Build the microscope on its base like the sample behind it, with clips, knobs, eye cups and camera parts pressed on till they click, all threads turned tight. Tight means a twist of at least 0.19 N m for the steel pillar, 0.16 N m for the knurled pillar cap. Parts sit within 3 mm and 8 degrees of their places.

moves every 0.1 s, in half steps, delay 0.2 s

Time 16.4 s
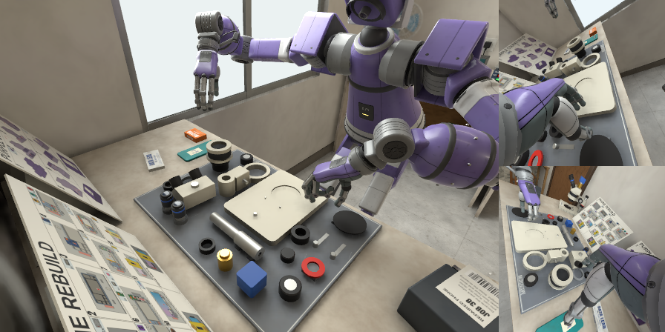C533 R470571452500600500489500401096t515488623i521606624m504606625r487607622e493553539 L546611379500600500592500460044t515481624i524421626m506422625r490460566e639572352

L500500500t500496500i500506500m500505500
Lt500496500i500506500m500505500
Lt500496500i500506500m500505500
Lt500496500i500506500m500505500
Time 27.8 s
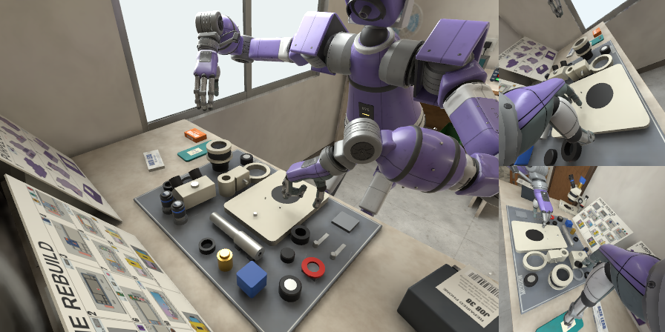C533 R470571452500600500489500401096t515488623i521606624m504606625r487607622e493552540 L532609372500600500591500458033t515485625i515417626m506457575r490460566e627574351

L538492405500484500500t500501500i500503500
L530498419500486500500t500502500i500501500
L521508448501492498500t500497500i500505500
L512514470t500496499i500505499m500500499
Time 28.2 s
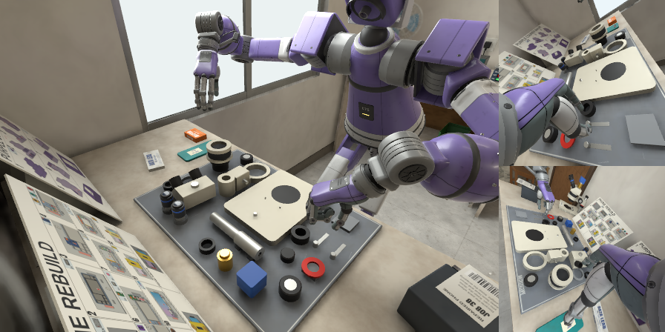C533 R470571452500600500489500401096t515488623i521606624m504606625r487607622e493552540 L540607351500600500595500470020t515478625i515428626m506457575r490460566e635570351

L504510489t500499500i500502500
Lt500499500i500501500
L500500500t500495499i500505499
Lt500498500i500502500m500500501
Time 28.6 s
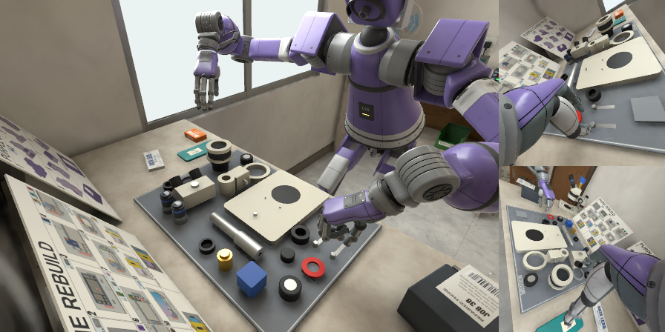C533 R470571452500600500489500401096t515488623i521606624m504606625r487607622e493552540 L543609345500600501596500472017t515476624i515431625m506457574r490460566e636570351

L500504500t500497499i500503499m500499500
L500516500t500501500i500499500m500499501
L500528500
L500536500e504506501
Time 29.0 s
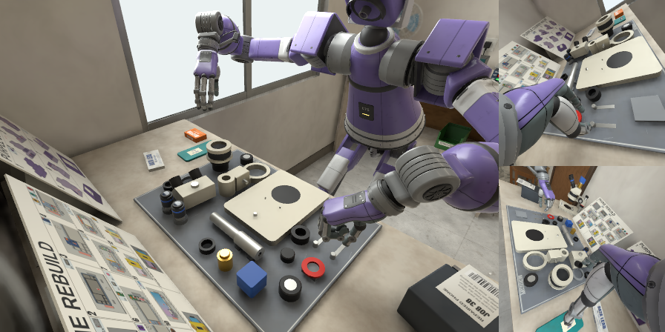C533 R470571452500600500489500401096t515488623i521606624m504606625r487607622e493552540 L543610345500600500596500472012t515472624i516435625m506456574r490460566e636571351

L500536500
L500530500t500500501
L499524502
hold
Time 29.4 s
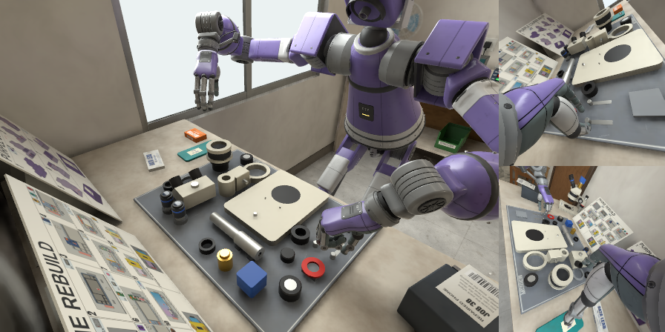C533 R470572452500600500489500401096t515488623i521606624m504606625r487607622e493553539 L543617345500600500596500472014t515473624i516433625m506456574r490460566e637573352

L500504500
Lt500498500i499499501
Lt500494500i500503501
Li500504500
Lt500494500i500507500
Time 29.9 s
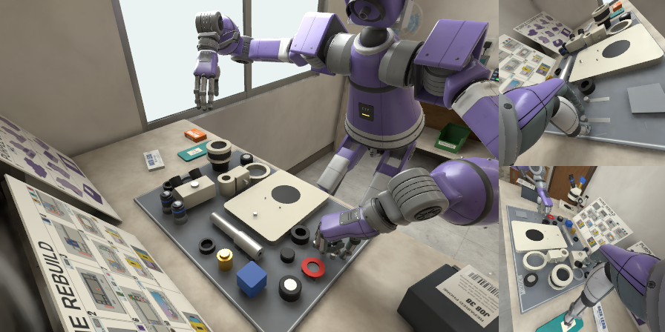C533 R470571452500600500489500401096t515488623i521606624m504606625r487607622e493553539 L543619345500600500596500472013t515472625i515432626m506456575r490460566e637573352

Lt500495500i500506500
Lt500495500i501506500
Lt500495500i501507500
Lt500498499i501504499
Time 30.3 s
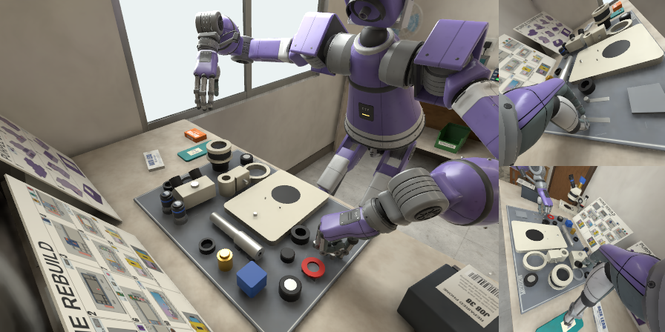C533 R470571452500600500489500401096t515488623i521606624m504606625r487607622e493553539 L543619345500600500596500472002t515465625i515440626m506456575r490460566e637573352

Lt500493497i501508497m500500498r500500499
Lt501488495i502512495m500500497r500500497
Lt502485495i502512495m500500497
Lm500500497r500500497
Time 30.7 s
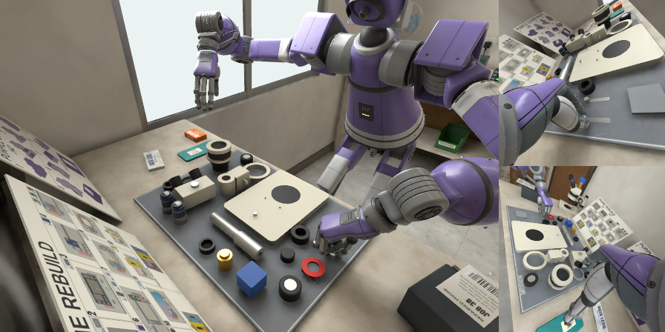C533 R470571452500600500489500401096t515488623i521606624m504606625r487607622e493553539 L543619345500600500596500472000t515464624i516442626m506456574r490460565e637573352

Lt501488496i501511496m500500497r500500497
Lt501492498i501508498m500500497
Lt501495499i501505499m500500497r500499497
L500498500i501506498m500500497
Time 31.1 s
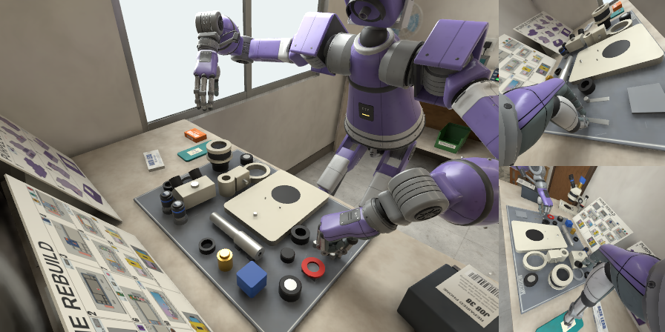C533 R470571452500600500489500401096t515488623i521606624m504606625r487607622e493553539 L543619345500600500596500472000t515463624i516442625m506456570r490460561e637573352

L500486500m500500497
L498470499t501494498r500499499
L486462520500498500500
L466462549500496500500
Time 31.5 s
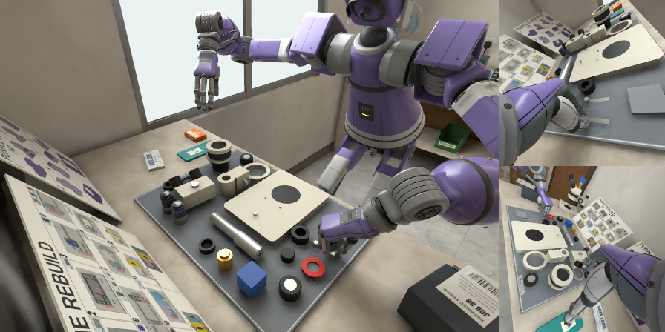C533 R470571452500600500489500401096t515488623i521606624m504606625r487607622e493553539 L543618345500600500596500472000t515464625i516442625m506456566r490459559e637572352

L450472571500496500500
L442482580499494502500
L439490588499494502500
L439492590500494500500
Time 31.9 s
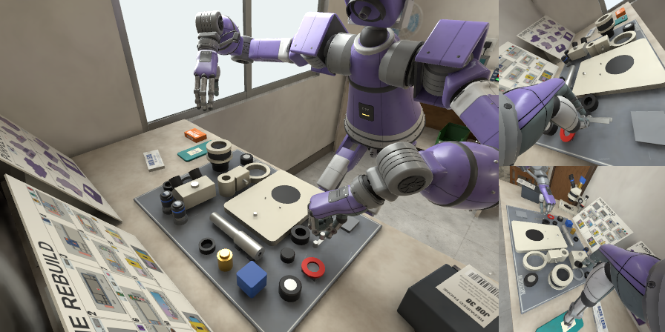C533 R470571452500600500489500401096t515488623i521606624m504606625r487607622e493553539 L535610356500600500597500475000t515464624i516442625m506456566r490458558e629573351

L444496581500494500500e434512508
L450500571501494503500e440510511
L462506554r500500501
L479514532m500500501
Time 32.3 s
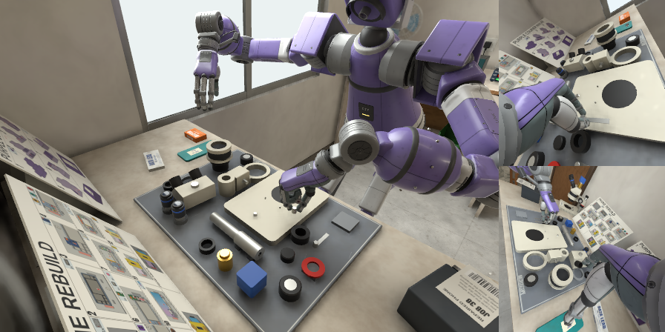C533 R470571452500600500489500401096t515488623i521606624m504606625r487607622e493553540 L522609375500600500598500479000t515464624i516442625m506456566r490458558e615577353

L490514515500500500500
hold
hold
hold
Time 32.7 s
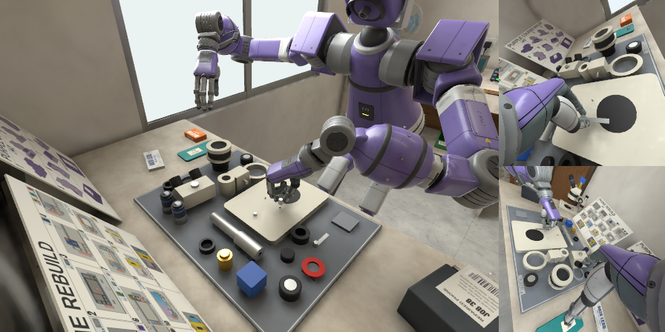C533 R470571452500600500489500401096t515488623i521606624m504606625r487607622e493553540 L517611381499600500598501480000t515464624i516442625m506456566r490458559e611579354

hold
L500500500
L500504500501502498500
L500508500503504499500
L500508500503504499500
L503508499
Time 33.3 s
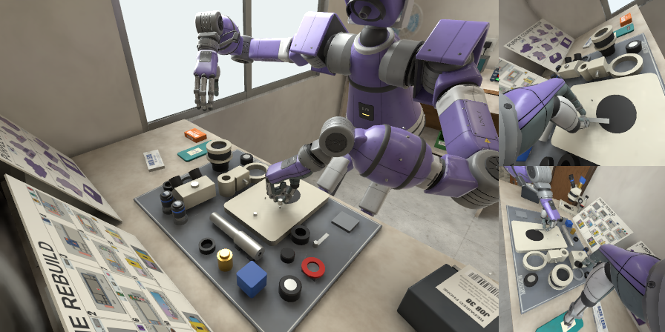C533 R470571452500600500489500401096t515488623i521606624m504606625r487607622e493553540 L517612381500600501598500479000t515464624i516442625m506456566r490458559e611579355

L500510500500502500500
L500510500
L500510500
L500508500
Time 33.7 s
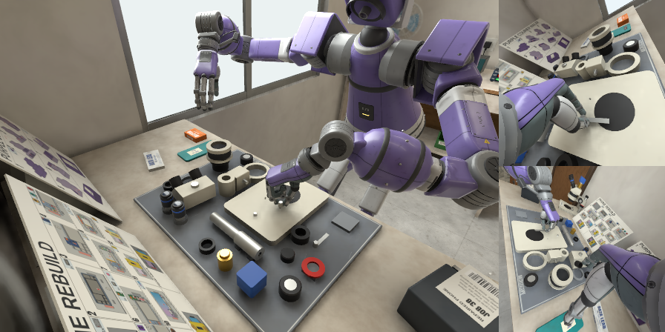C533 R470571452500600500489500401096t515488623i521606624m504606625r487607622e493553540 L518614381500600501597500477000t515464624i516442625m506456566r490458559e611580355

L500506500
hold
Lt502492498m500500499
Lt502491498i501508498r500500499
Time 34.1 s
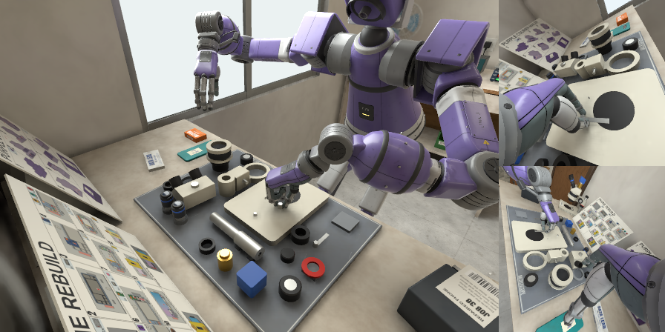C533 R470571452500600500489500401096t515488623i521606624m504606625r487607622e493553540 L518615381500600501597501477000t515464624i516442625m506456566r490458559e612580355

Lt502490497m500500498r500499498
Rr500497501 Lm500500498
Ri501500500m501500500r500476499 Lt501491497i501509497r500499498
Ri502500500m502500500r501442481 Lm500499498
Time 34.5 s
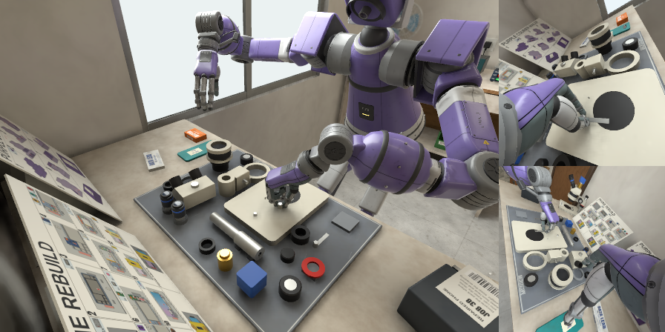C533 R470571452500600500489500401096t515488623i521606624m504606625r487607622e493553540 L518615381500600501597501477000t516463624i516442626m506456565r490457558e612580355

Ri502500500r502441455
Rr503464450
hold
hold
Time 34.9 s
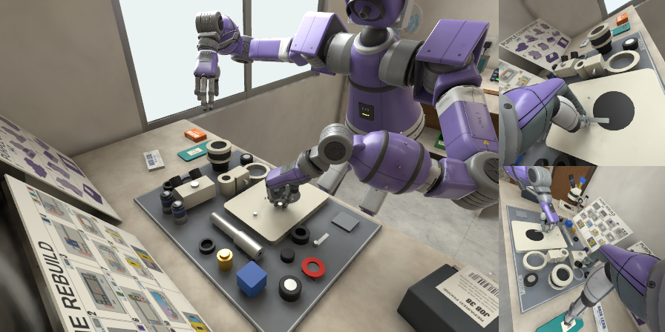C533 R470571452500600500489500401096t515488623i523606624m506606625r489543590e493553540 L517615381500600501597501477000t516463624i516443626m506455563r490457556e612580355

Rr500500495
R497504497t500504501i500493501m500496500r500500496 Lt500494498i501505498
R489512485500502500500t500509501i500487501m500490500 Lt500499500i500501500
R476524469500504500500t500511501i501486501m500488500 Lt500501500i500499500
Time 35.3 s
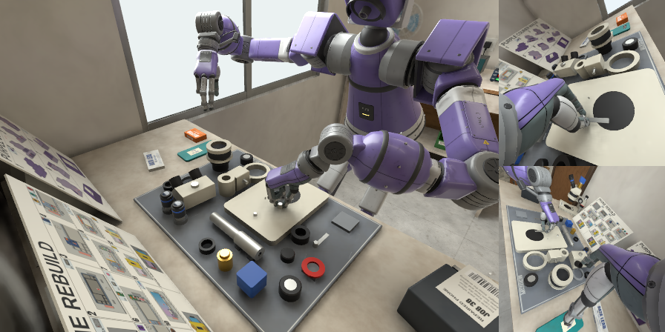C533 R470571452500600500489500401096t515488623i523605624m506606625r490540568e493553539 L517615381500600501597501477000t516463624i516443625m506454563r490457556e612580355

R463540451500506500500t500513500i501489500m500488500 Lt500501500i500499500
R452552436500508500500t500512500i500489500m500488500 Lt500502500i500498500
R449558428500508500500t500512500i500490500m500488500 Lt500503500i499498500
R447560427499508502500t500506500i500496500m500494500 Lt500507500i499493500m500500502r500501502
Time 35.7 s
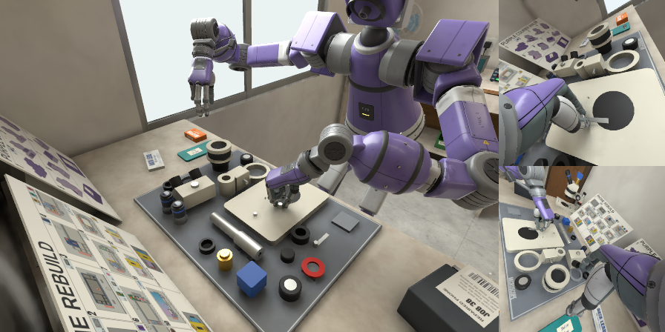C533 R464578444500600500486500401072t515502624i524588626m506592625r490540566e488564527 L518615381500600501597500477002t516465625i516441626m506454563r490457556e612580355

R445560427499510502500t500505500i500497500m500495500 Lt499506500i499492500m500502506r500502506
R443560426499510502500t500501500m500499500 L500494500m500501504r500503507
R445560427499508502500t501515499i499491499m500492499r500501499 L500478500i500499500m500501506r500502506
R446560429499508502500t500502500i500499500m501498500r500501500 L506462496m500499504r500501504
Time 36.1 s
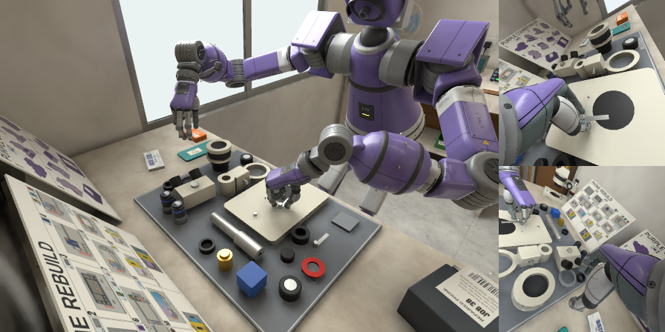C533 R452591428501600500480500402055t515511624i524581626m506582625r490540566e485573510 L518615381500600501597500477011t516471625i515434626m507456567r490458560e612580355

R450558435499510502500i500502500 L523452485500496500500i500502500
R460550448499508502500r500500501 L543448474500492500500m500500502
R473542466m500501500 L562444464500490500500m500500502r500500501
R486532481 L571440457500488500500
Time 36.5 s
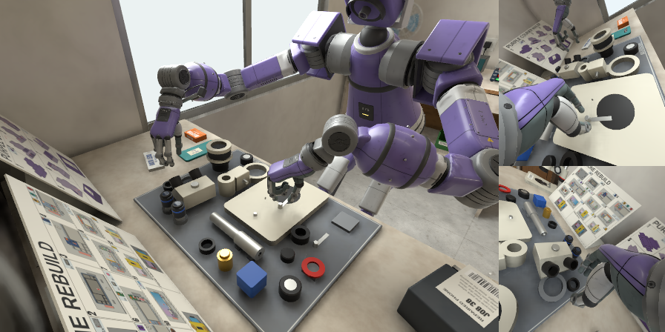C533 R441604413501600500474501404049t515515624i524579625m507579625r490541566e484576494 L521607379500600501598500479012t515472625i515434626m507455571r490460565e615576352

R493516495499502502500 L573440456500486500500m500500502
L573440456500486500500
R499500502 L576442455501486498500
L576442455499488497500e577448500
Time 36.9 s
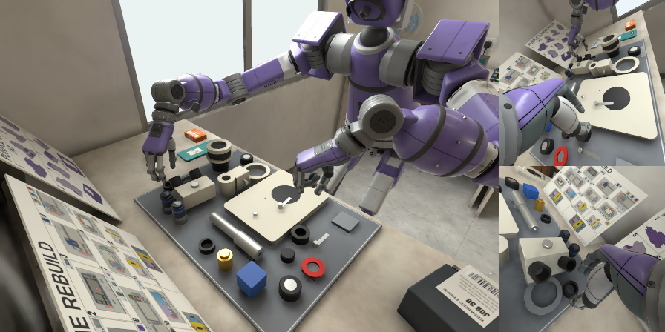C533 R439609409501600500472500404051t515514624i524580625m507580625r490541566e485577491 L536594369499600501599501489012t515472625i515434626m507456573r490460566e632568350

L574440454499488497500
L573440456501486498500
L568446458500488500500
L557456465500490500500
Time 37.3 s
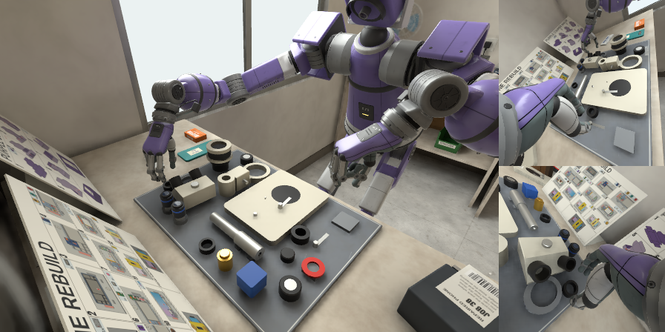C533 R439609410500600500472500404051t515514624i524580625m507580625r490541566e485577491 L553581360500600500600500499012t515472625i515434626m507456574r490460566e649557351

L540470475501492498500
L526482484
L512492492
hold
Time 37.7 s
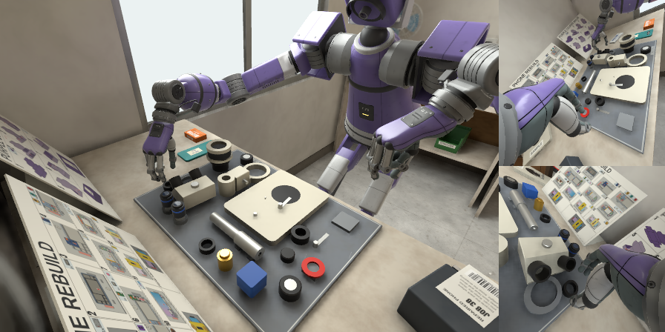C533 R439609410500600500472500404051t515514624i524580625m507580625r490541566e485577491 L564572353500600500600500506012t515472625i515434626m507456574r490460566e658551354

hold
R500512500
R500526500
R500536500
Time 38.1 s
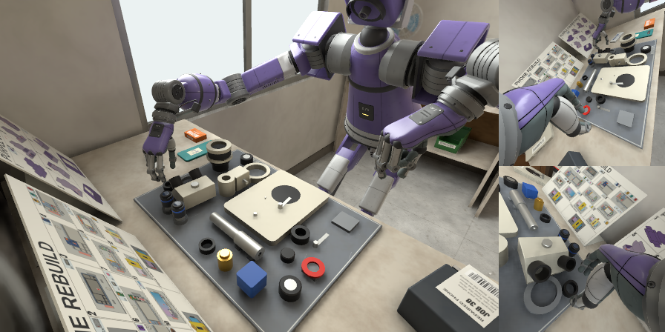C533 R438609410500600500472500404051t515514624i524580625m507580625r490541566e485578491 L565572352500600500600500506012t515472625i515434626m507456574r490460566e658551354

R500538500
R500534500
R500526500
R500514500
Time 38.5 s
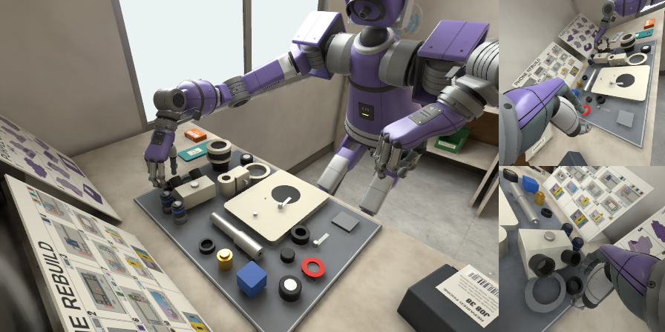C533 R439617410500600500472500404051t515514624i524580625m507580625r490541566e487581492 L565572352500600500600500506012t515472625i515434626m507456574r490460566e658551354

hold
hold
Rt500506500i500495500m500495500
hold
Ri500495500m500495500
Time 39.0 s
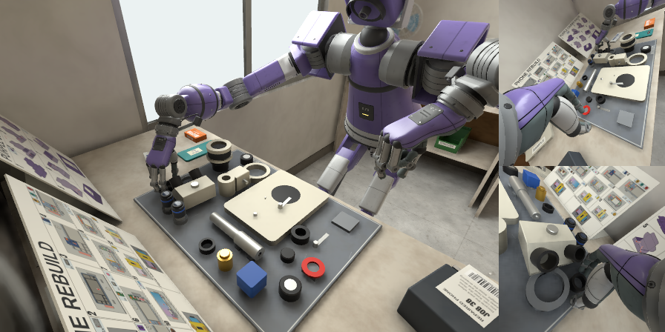C533 R438619410500600500472500404051t515514624i524580625m507580625r490541566e487581491 L565572352500600500600500506012t515472625i515434626m507456574r490460566e658551354

Rt500504500i500495500m500495500
Rt500504500i500495500m500495500
Ri500495500m500495500
Rt500504500i500495500m500495500
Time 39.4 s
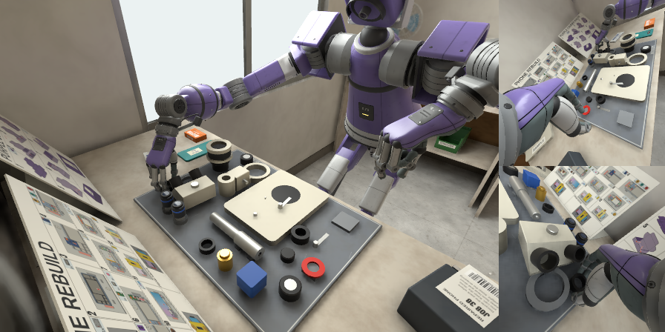C533 R438619410500600500472500404037t515520624i524573625m507573625r490541566e487581491 L565572352500600500600500506012t515472625i515434626m507456574r490460566e658551354

Rt500499500i500499500m500495500
Rt500503499i500498499m500499499
Rt500510498i500496499m500497499r500500498
Rt501518496i499493498m500495498r500500497
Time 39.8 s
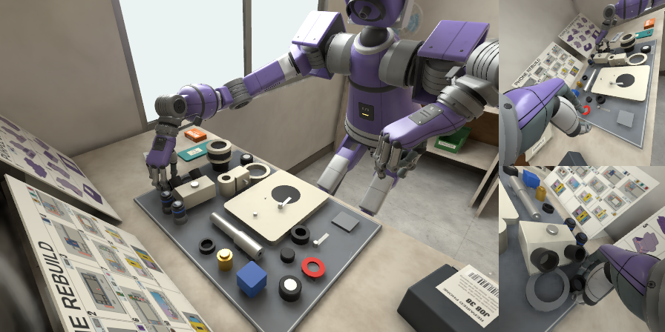C533 R438619410500600500472500404033t515520625i524570626m507568626r490541566e487581491 L565572352500600500600500506012t515472625i515434626m507456574r490460566e658551354

Rt501518496i499491498m499493497r500500497
Ri499490498m499492497r500500497
Rr500500497
Rt502517496r500500497
